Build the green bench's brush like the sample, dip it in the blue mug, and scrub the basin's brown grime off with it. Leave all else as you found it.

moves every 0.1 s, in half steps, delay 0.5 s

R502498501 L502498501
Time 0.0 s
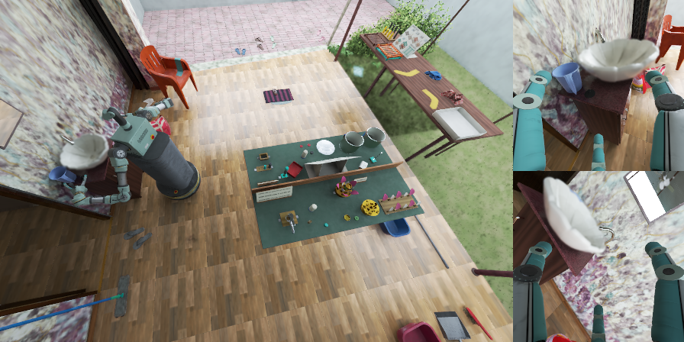C564 R153847557413515452451458576142t500418647i571541647m429541647e264840623 L123849386438528573565466568142t500582647i571459647m429459647e221861363

hold
R500494500502500504500
R497490500509500509500
R493482503514498515500 L503496500
R489476505519498521500
R487470505525498527500
R485464504532498535500
R483458503537498541500
R482452502543498547500
R480446501549498552500
R481442499556498556500
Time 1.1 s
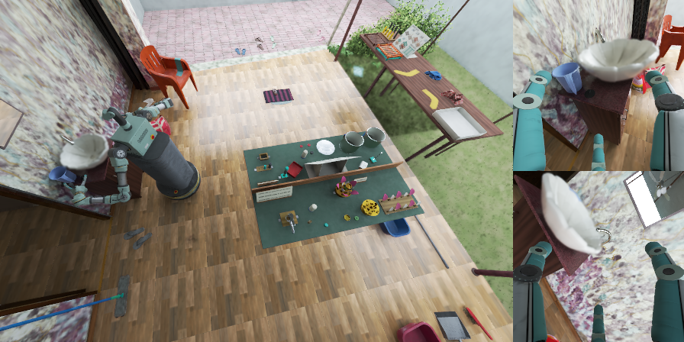C564 R151844557413511453455447572142t500418647i571541647m429541647e262841623 L123849386438528573565466568142t500582647i571459647m429459647e221861363

R482440497562500561500
R486438492566502566500
R486436488571502570500
R489436485576504573500
R489438480579506575500
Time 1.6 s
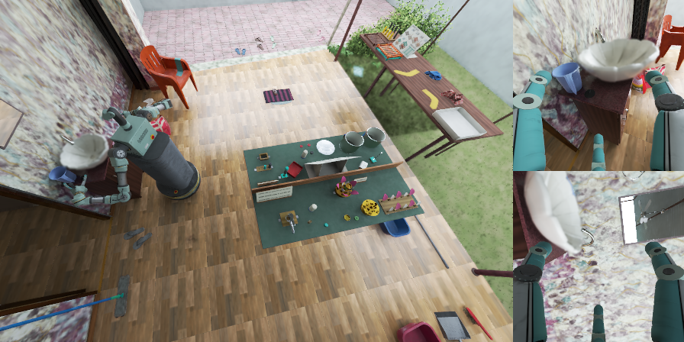C564 R147835558412498452474419552142t500418647i571541647m429541647e259844622 L123849386438528573565466568142t500582647i571459647m429459647e221861363

R492440477583508580500
R491444474586510583500
R491448471589512585500
R489456470592516585500e446496501
R488460472594518586500
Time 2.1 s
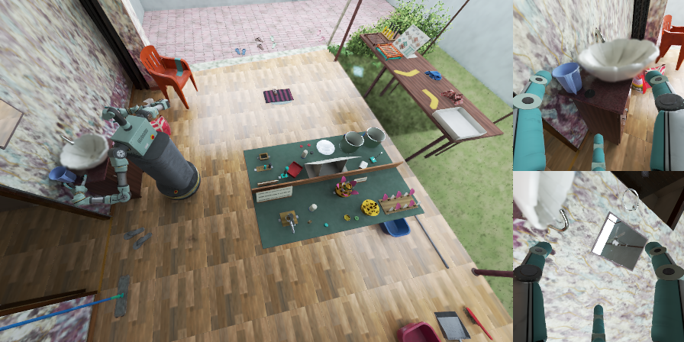C564 R143819555418479446527404496142t500418647i571541647m429541647e250845623 L123849386438528573565466568142t500582647i571459647m429459647e221861363

R485466472597520588500
R480468473600522590500
R475474477595522587500e442484498
R469476481594524586500e443484497
R465478487595526584500e445484495
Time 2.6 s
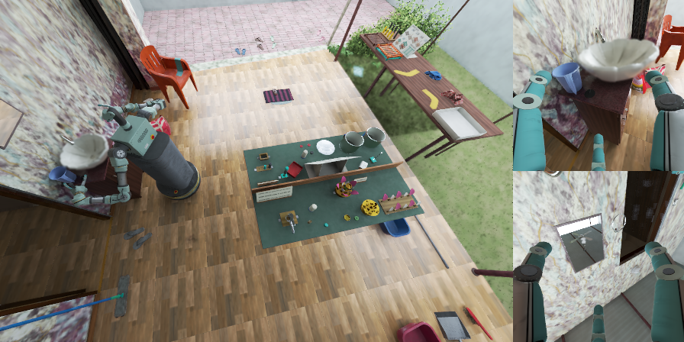C564 R141809550429471436569451446142t500418647i571541647m429541647e241845623 L123849386438528573565466568142t500582647i571459647m429459647e221861363

R461478492594528581500
R457476499594528578500e448468500
R455472505591528576500e450466499
R451468510587528574500e451470497
R451464514584528569500e455466498
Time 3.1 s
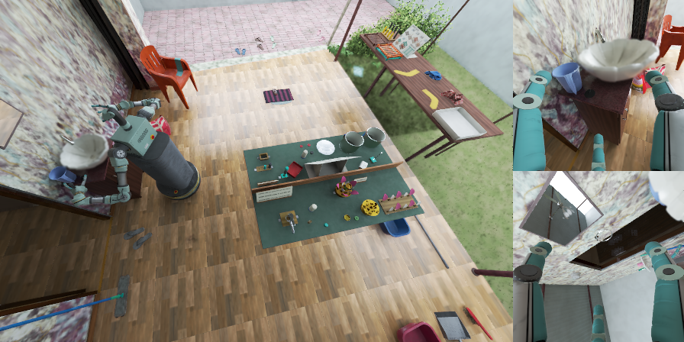C564 R136803544436477427558547434142t500418647i571541647m429541647e228842623 L123849386438528573565466568142t500582647i571459647m429459647e221861363

R452460520580530564500e458464497
R454456524575530560500e464462499
R458452524570530557500e465468495
R463450525566528552500
R467448526560528547500
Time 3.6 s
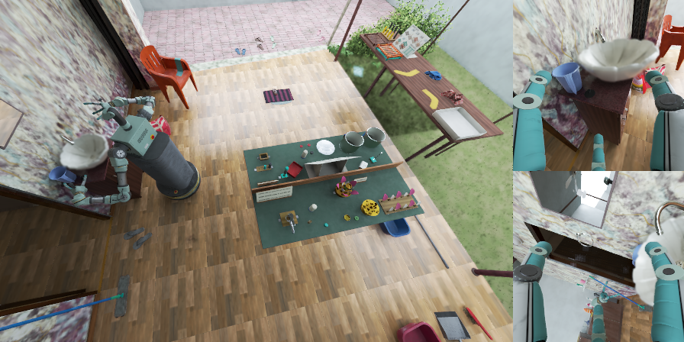C564 R124797543429490430495599491142t500418647i571541647m429541647e215834623 L123849386438528573565466568142t500582647i571459647m429459647e221861363

R469450527556526542500
R476450524550524537500
R479454522543522533500
R486458520536520528500
R488464516528518522500
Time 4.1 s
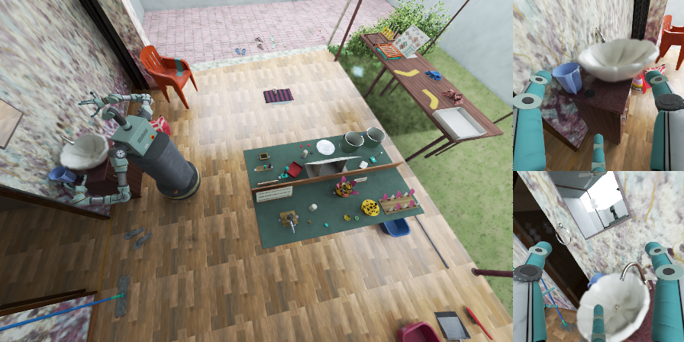C564 R115789548420493441461581544142t500418647i571541647m429541647e209827623 L123849386438528573565466568142t500582647i571459647m429459647e221861363

R492468514523514516500
R495476511516510512500
R499484509511506508500
hold
hold
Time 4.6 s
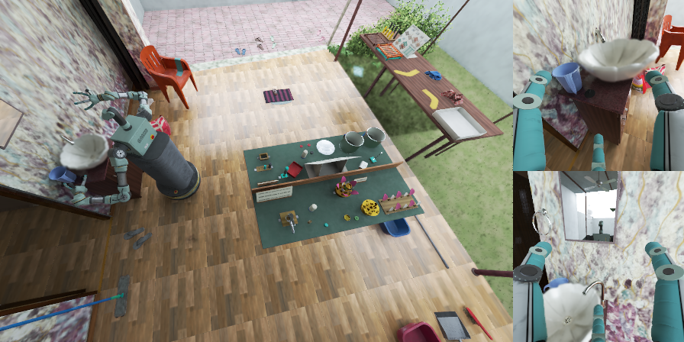C564 R108778554412489454454542578142t500418647i571541647m429541647e204820622 L123849386438528573565466568142t500582647i571459647m429459647e221861363

hold
hold
R503498500
L491496513
L465496539501502498500
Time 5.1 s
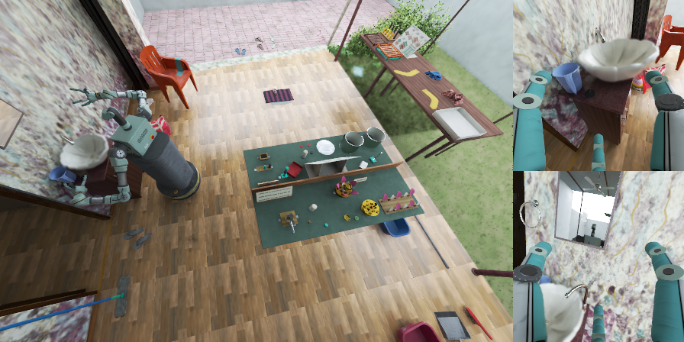C564 R107774556410487458456530585142t500418647i571541647m429541647e203818622 L123849386438528573565466568142t500582647i571459647m429459647e221861363

L439492569502504497500
L422486590501506496500
L417476600500506497500
L415466607497506500500e397490508
L416456612496506502500e389486515
L420444617495504504500e384480519
L425434621492502504500e382470522
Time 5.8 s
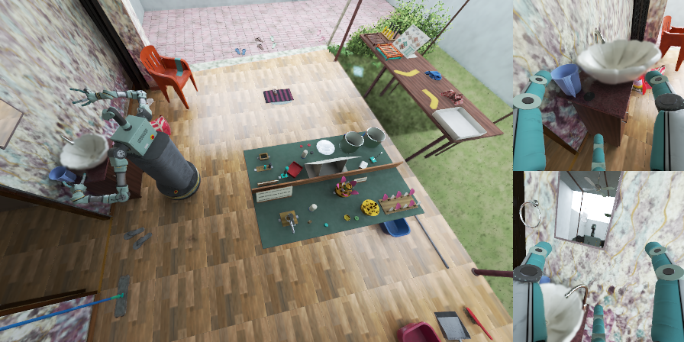C564 R107774556410487458456530585142t500418647i571541647m429541647e203818622 L116849394440528574566465567142t500582647i571459647m429459647e213861363

L430424620491502509500e381464526
L437414617489500512500e383460535
L445406613490498515500e385456541
L454400607488496516500e391454548
L464396599489496519500e397454552
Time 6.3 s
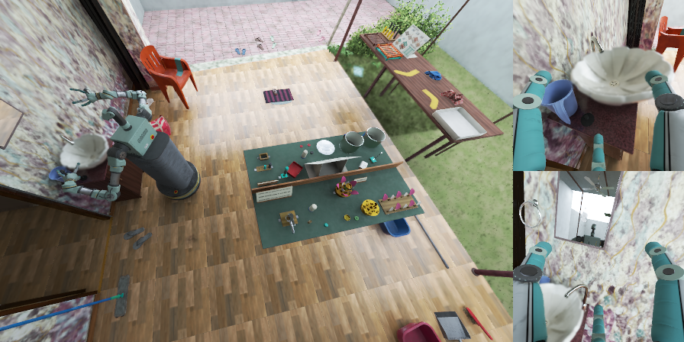C564 R106774556410487458456530585142t500418647i571541647m429541647e203818622 L099842416443530576568466564142t500582647i571459647m429459647e194859365

L473394591489494522500
L481394582490492525500
L488396572492492526500
L493400561492492526500
L500404552493492527500e446458545
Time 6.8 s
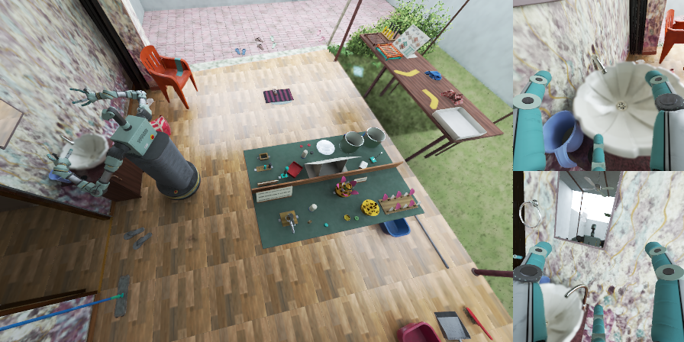C564 R106774556410487458456530585142t500418647i571541647m429541647e203818622 L085824441440532574571477567142t500582647i571459647m429459647e169849372

L506408541494492525500e454462541
L510412531496492527500
L511420522497494525500
L513428516498494523500
L515434510499496522500
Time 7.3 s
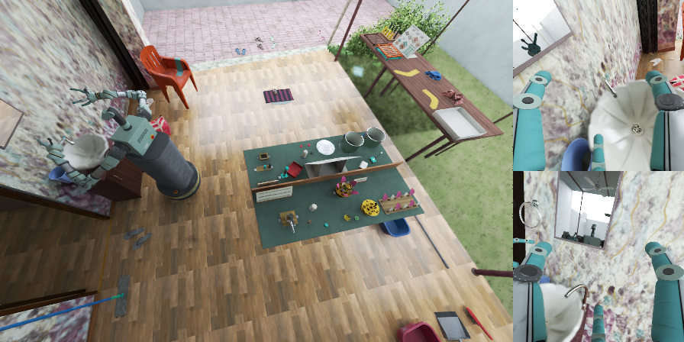C564 R107774556410487458456530585142t500418647i571541647m429541647e203818622 L080802459432526568569495572142t500582647i571459647m429459647e151838383

L515440506499496519500
L516446502500496517500
L514458498500496514500
L510476497
hold
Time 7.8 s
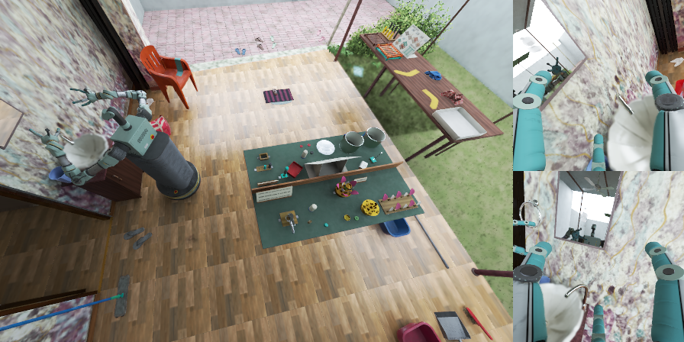C564 R107774556410487458456530585142t500418647i571541647m429541647e203818622 L081782466423513563564512576142t500582647i571459647m429459647e143828390

L503496500
hold
hold
hold
hold
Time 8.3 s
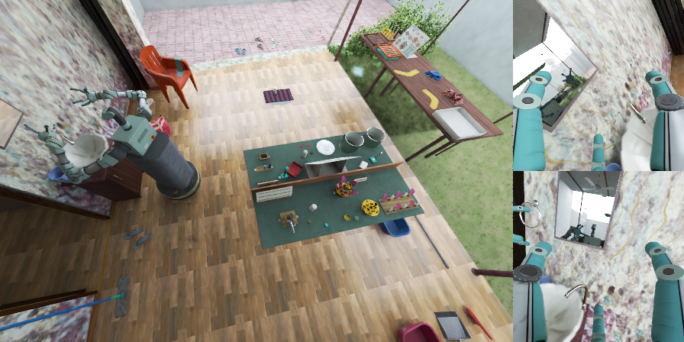C564 R107774556410487458456530585142t500418647i571541647m429541647e203818622 L083772466421505561561519577142t500582647i571459647m429459647e141825390

L506496499
hold
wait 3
B500500502
B500500505
B500500509
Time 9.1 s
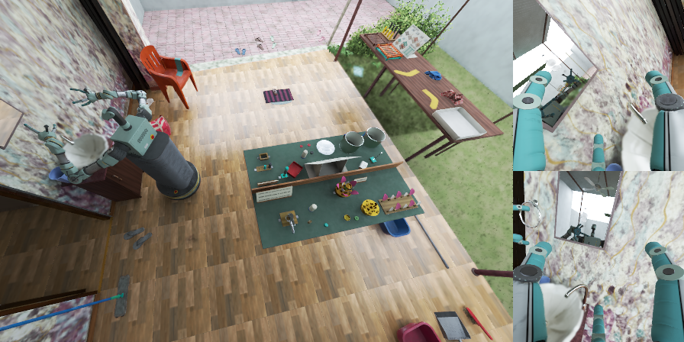C564 R107774556410487458456530585142t500418647i571541647m429541647e203818622 L083772466421505561561518577142t500582647i571459647m429459647e141825390

B500500513
B500500517
B500500522
B500500526
B500500529
B500500533
B500500537
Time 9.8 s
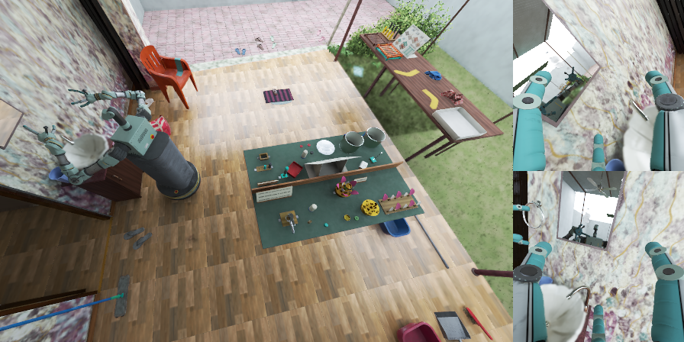C564 R104774551412487455453530583142t500418647i571541647m429541647e199818621 L084772461419505558558518579142t500582647i571459647m429459647e145825387

B500500541
B500500544
B500500548
B500500552
B500500555
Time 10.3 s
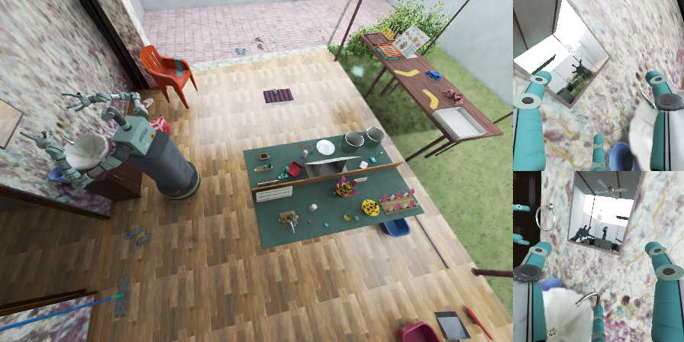C564 R099774538416487447446530578142t500418647i571541647m429541647e188818617 L087772446414505550550519584142t500582647i571459647m429459647e153825379

B500500559
B500500562
B500500565
B500500567
B500500570
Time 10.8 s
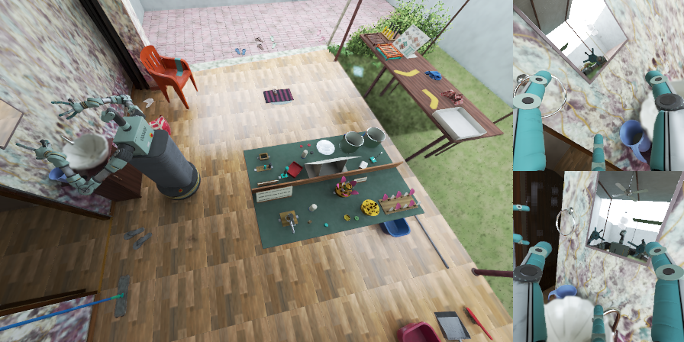C564 R091774511427487432432530567142t500418647i571541647m429541647e163818604 L097772418406505533534518592142t500582647i571459647m429459647e176825364

B500500573
B500500576
B500500578
B500500580
B500500582
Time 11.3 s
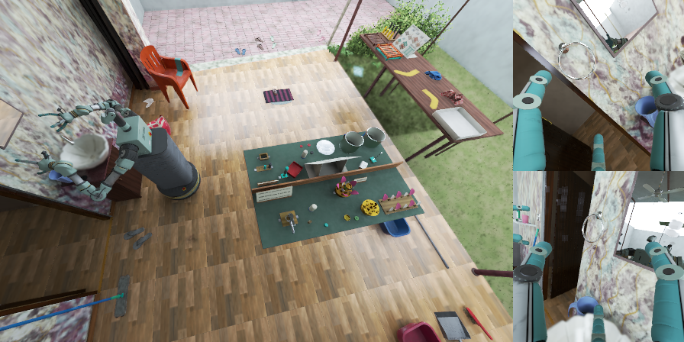C564 R089774480443487419420530552142t500418647i571541647m429541647e143818588 L114772390401505513514518597142t500582647i571459647m429459647e199825354

B500500585
B500500586
B500500588
B500500589
B500500591
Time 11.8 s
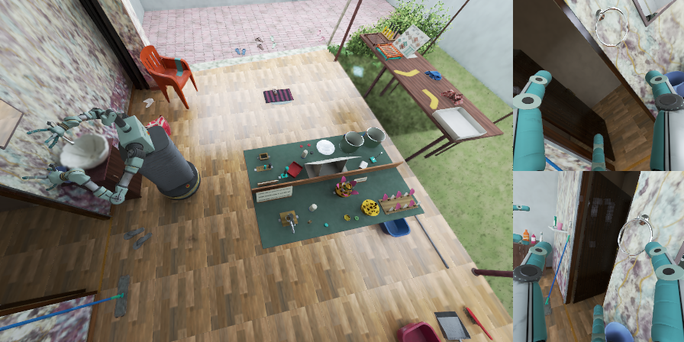C564 R097774439467487407409530528142t500418647i571541647m429541647e119818558 L144772360401505486487518597142t500582647i571459647m429459647e236825348

B500500591
B500500592
B500500593
B500500594
B500500594
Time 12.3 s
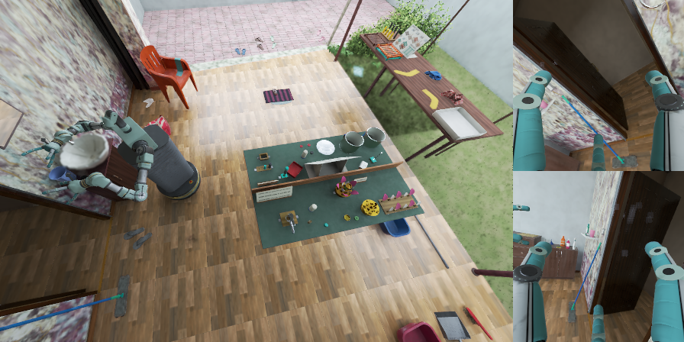C564 R118774397497487401405530499142t500418647i571541647m429541647e103818518 L188772336410505457458518589142t500582647i571459647m429459647e278825353

B500500595
B500500595
B500500594
B500500593
B500500593
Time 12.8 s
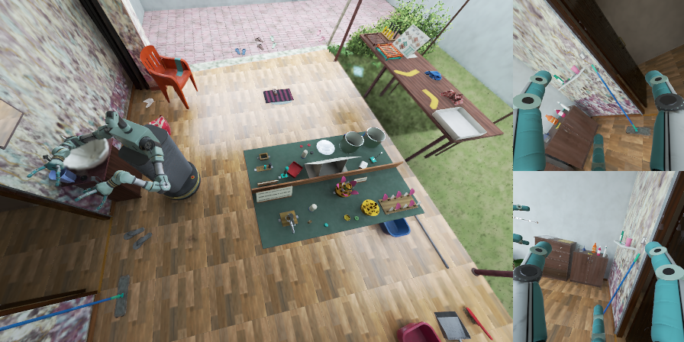C564 R153774362529487405410530468142t500418647i571541647m429541647e100818471 L239772327429505430432518570142t500582647i571459647m429459647e319825372

B500500593
B500500592
B500500591
B500500590
B500500588
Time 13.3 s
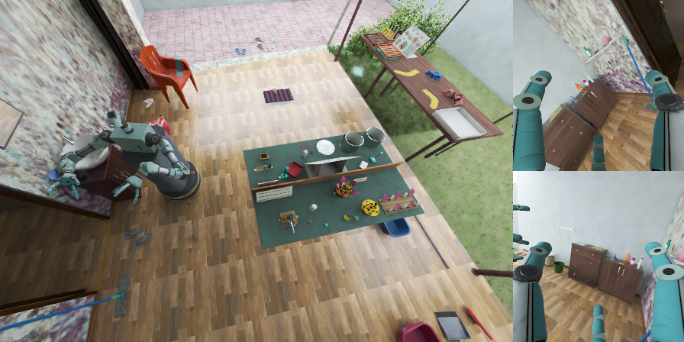C564 R199774340559487420426530440142t500418647i571541647m429541647e112818426 L291772335456505410412518544142t500582647i571459647m429459647e352825404

B500500586
B500500585
B500500583
B500500581
B500500579
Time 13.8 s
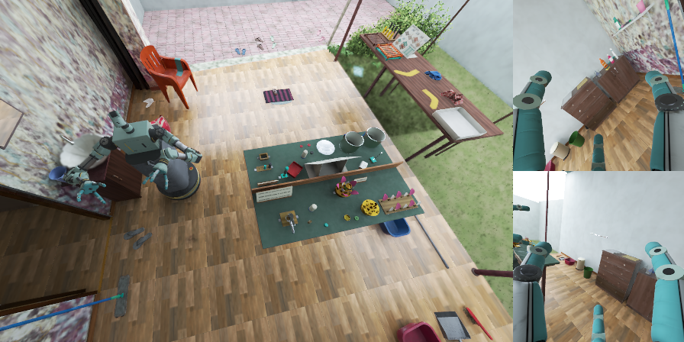C564 R247774334581487443449530420142t500418647i571541647m429541647e138818388 L336772359487505401403518514142t500582647i571459647m429459647e372825444

B500500577
B500500574
B500500571
B500500568
B500500565
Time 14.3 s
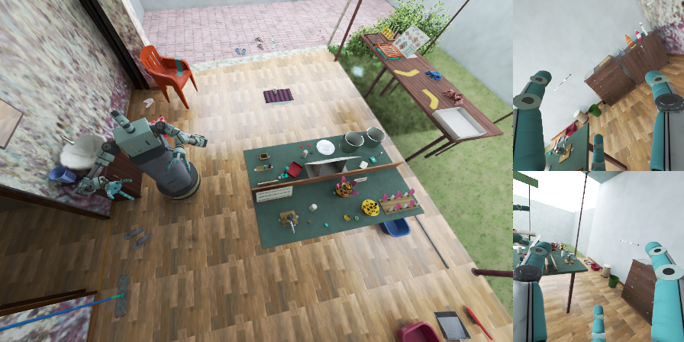C564 R295774344595487472477530408142t500418647i571541647m429541647e179818359 L372772396519505402403518482142t500582647i571459647m429459647e378825492

B500500562
B500500559
B500500556
B500500553
B500500549
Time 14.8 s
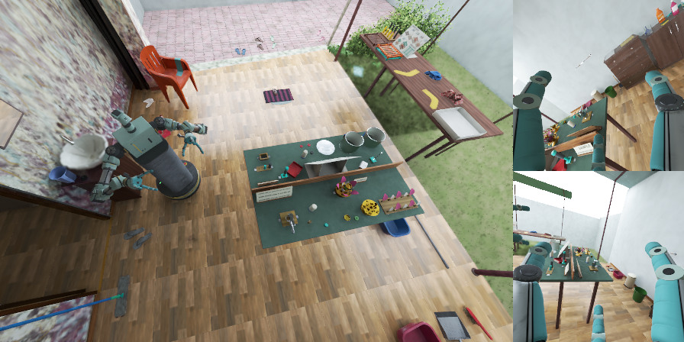C564 R328774362599487496500530405142t500418647i571541647m429541647e212818347 L390772431543505410411518459142t500582647i571459647m429459647e373825526

B500500546
B500500542
B500500538
B500500534
B500500530
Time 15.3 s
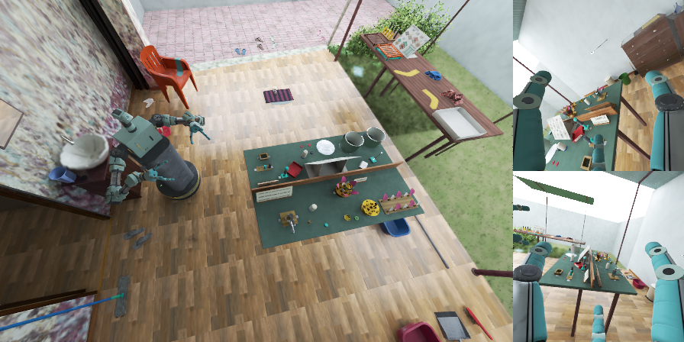C564 R349774380598487514517530406142t500418647i571541647m429541647e235818344 L397772459558505419420518444142t500582647i571459647m429459647e364825546

B500500527
B500500522
B500500519
B500500514
B500500510
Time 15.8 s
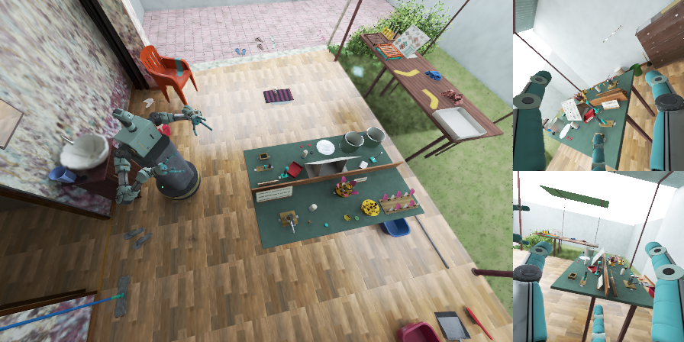C564 R362774396595487527530530410142t500418647i571541647m429541647e255818345 L399772481569505428428518433142t500582647i571459647m429459647e354825564

B500500506
hold
hold
hold
R497496500 L497494500
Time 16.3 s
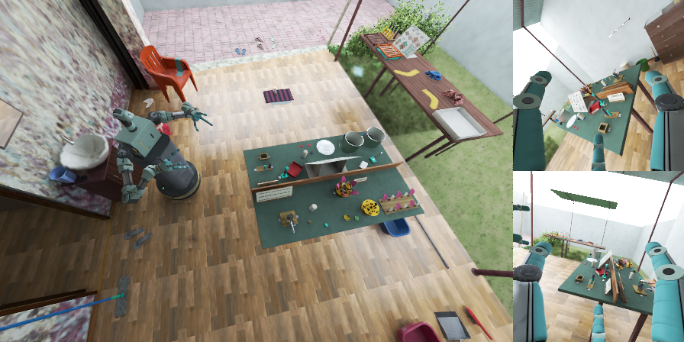C564 R368774404593487534536530412142t500418647i571541647m429541647e266818347 L399772492574505433433518428142t500582647i571459647m429459647e348825572

R497484500e503488502 L497484500e501490496
R497466500e503470502 L497468500e501472496
R496448502e503452502 L497450500e500454497
R496444502e502446501 L496444502e501448498
R496448502e502450501 L496446502e501452498
R497462500e503464502 L497460500e500464497
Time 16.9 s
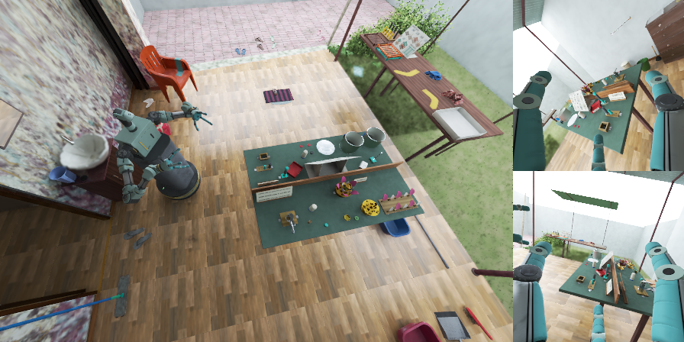C564 R369774405593487535537530412142t500418647i571541647m429541647e267818347 L399772493574505433434518428142t500582647i571459647m429459647e347825573

R499478502e503482502
R499492502
hold
hold
hold
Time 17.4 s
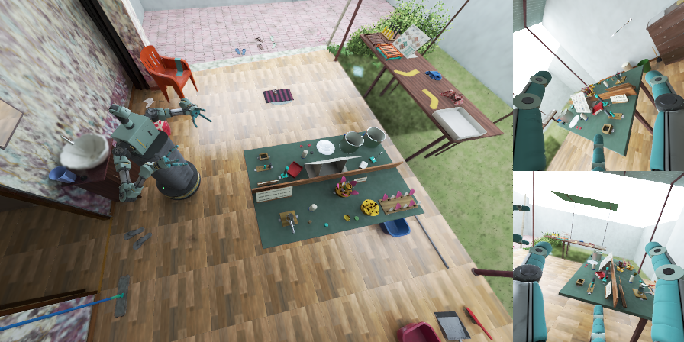C564 R369764405593487534537530412142t500418647i571541647m429541647e267809347 L399761493574505433433519428142t500582647i571459647m429459647e347815573

L496496502
hold
B504497501
B509493503
B516487505
B522483507
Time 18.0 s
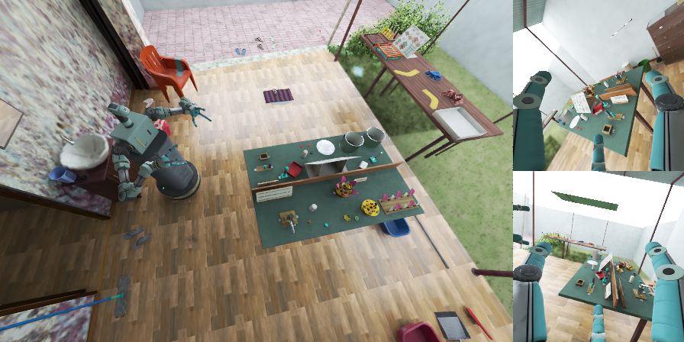C564 R369762405593487535537530412142t500418647i571541647m429541647e267806347 L399760493574505433433518428142t500582647i571459647m429459647e347813573

B528478509
B534474510
B539470511
B543467513
B547464514
B551461515
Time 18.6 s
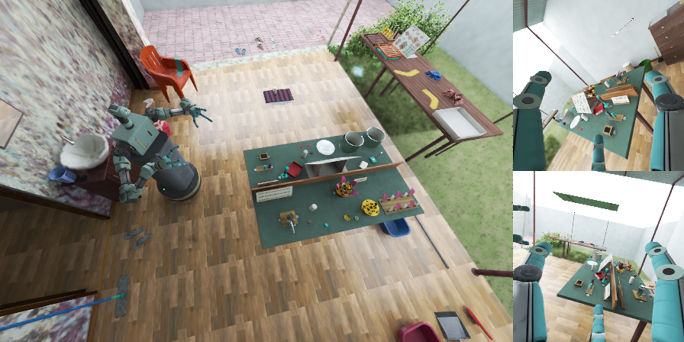C564 R375762401592487536538530413142t500418647i571541647m429541647e276806339 L404760488575505434435518427142t500582647i571459647m429459647e352813566

B554458516
B556456517
B558455518
B560455518
B560455518
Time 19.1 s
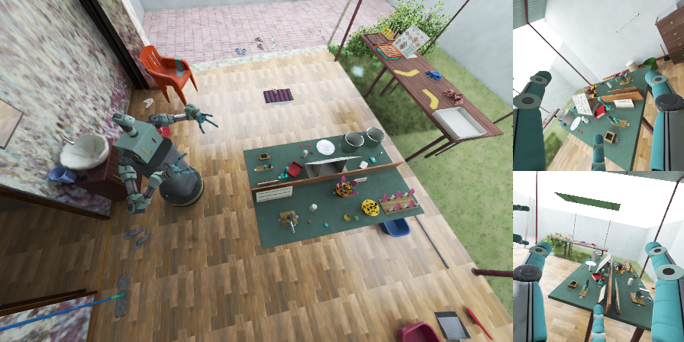C564 R392762386591487539542530414142t500418647i571541647m429541647e294806322 L417760475578505437438518424142t500582647i571459647m429459647e361813553

B559455517
B558455517
B557456517
B555458516
B552461515
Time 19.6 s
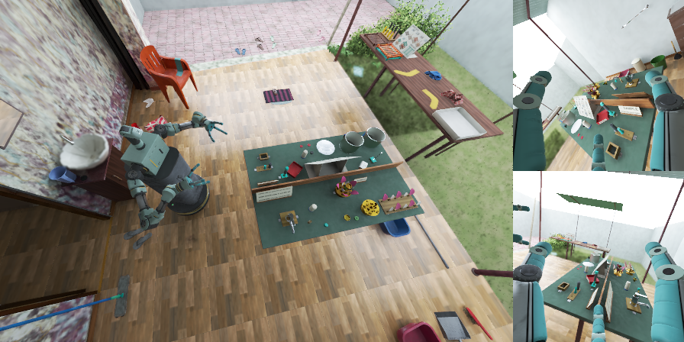C564 R422762364588487545547530417142t500418647i571541647m429541647e331806291 L441760454582505443443519420142t500582647i571459647m429459647e381813526

B548463514
B544466514
B539470512
B534474510
B528478508
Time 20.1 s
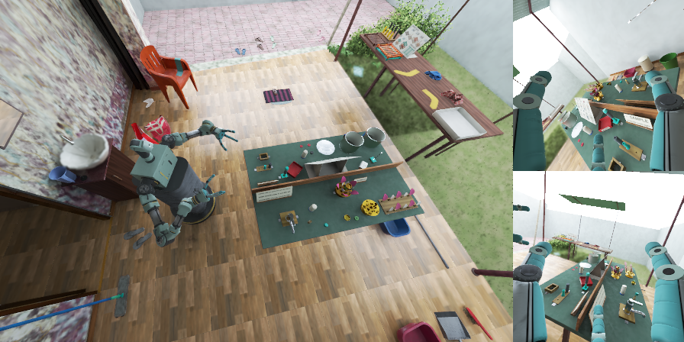C564 R447762346585487550552531420142t500418647i571541647m429541647e357806272 L462760438585505447447519417142t500582647i571459647m429459647e396813509

B523482507
B517487505
B511491504
hold
B503495502
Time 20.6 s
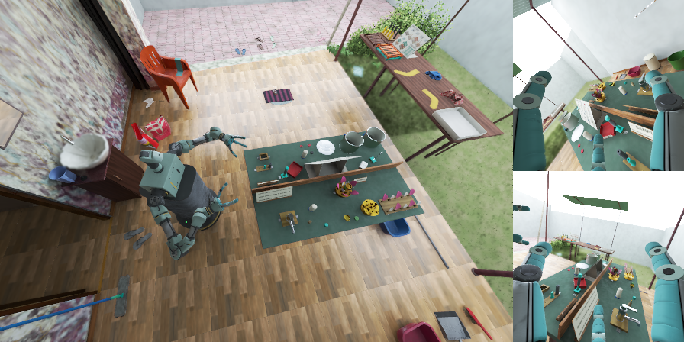C564 R471762333583487554555531423142t500418647i571541647m429541647e386806253 L481760425587505451451519415142t500582647i571459647m429459647e413813492

B507488505
B513478509
B518469513
B524461516
B529454520
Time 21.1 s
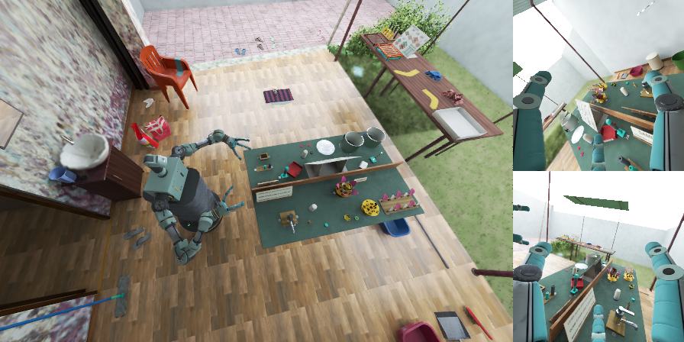C564 R478762329582487555557531423142t500418647i571541647m429541647e392806249 L486760421588505452452519414142t500582647i571459647m429459647e416813488

B532448523
B534444525
B537440526
B538439526
B538438527
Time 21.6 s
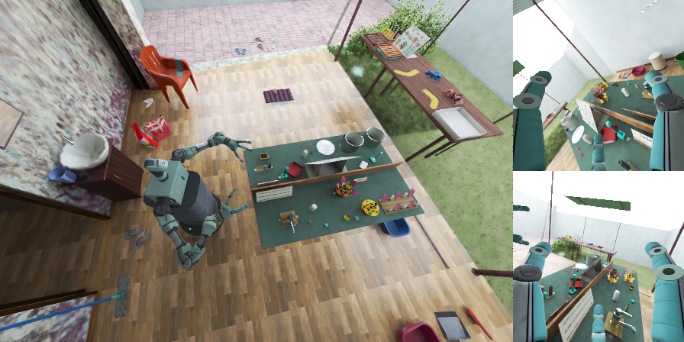C564 R487762321580487559560530426142t500418647i571541647m429541647e407806235 L492760413590505456456518412142t500582647i571459647m429459647e420813474

B537439526
B537441526
B535444524
B531450521
B526457518
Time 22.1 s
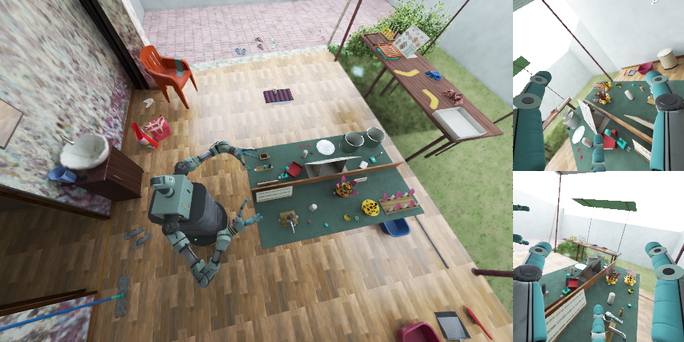C564 R505762307575487565565530431142t500418647i571541647m429541647e431806216 L502760400593505463463518409142t500582647i571459647m429459647e426813456

B521465516
B517472512
B512481508
B507491504
B503495503
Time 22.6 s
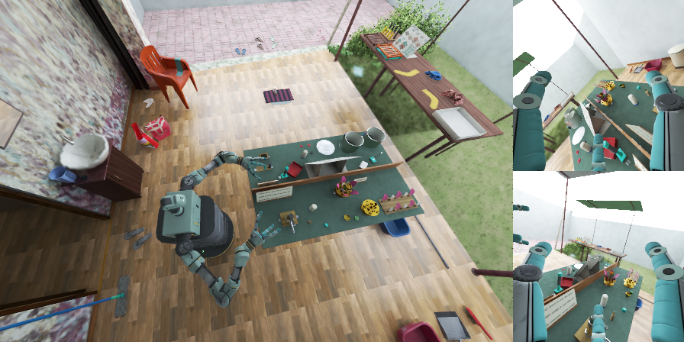C564 R528763290569487571571531437142t500418647i571541647m429541647e461806195 L518760382596505472471519406142t500582647i571459647m429459647e435813434

B501492503
B501484507
B502476509
B503468512
B504461515
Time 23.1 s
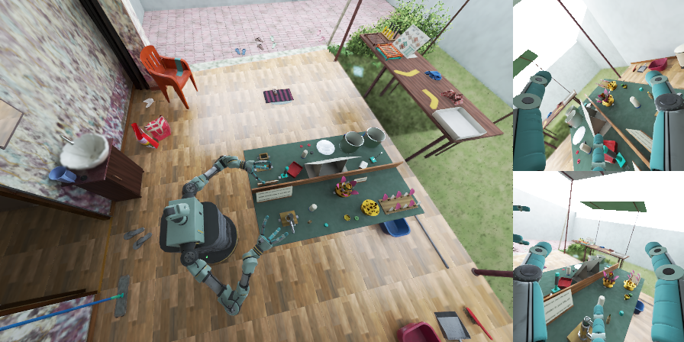C564 R537762286566487574574530440142t500418647i571541647m429541647e475806188 L523760377597505475475519405142t500582647i571459647m429459647e439813425

B504454518
B505449520
B506444521
B507439523
B507434525
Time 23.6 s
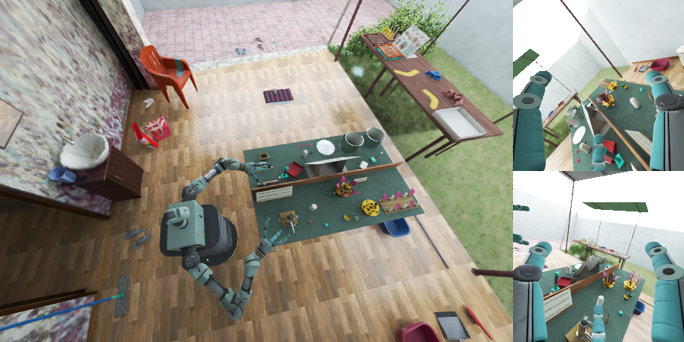C564 R540762280564487576575530442142t500418647i571541647m429541647e483806178 L523760371597505478478518404142t500582647i571459647m429459647e439813413

B508431526
B508429527
B509429528
B509428528
B509429528
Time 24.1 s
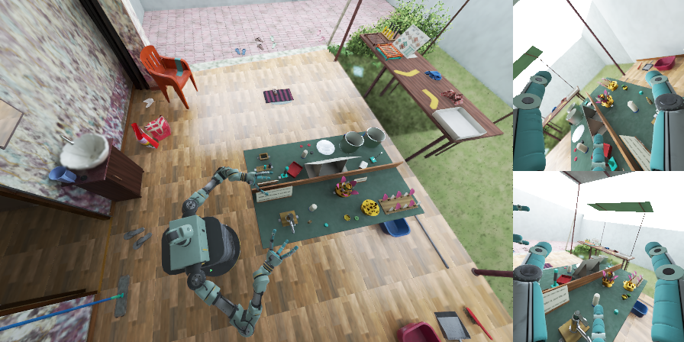C564 R551762264558487580579531448142t500418647i571541647m429541647e501806158 L527760353599505485485519403142t500582647i571459647m429459647e439813390

B508430527
B508432526
B508435524
B507439523
B507444521
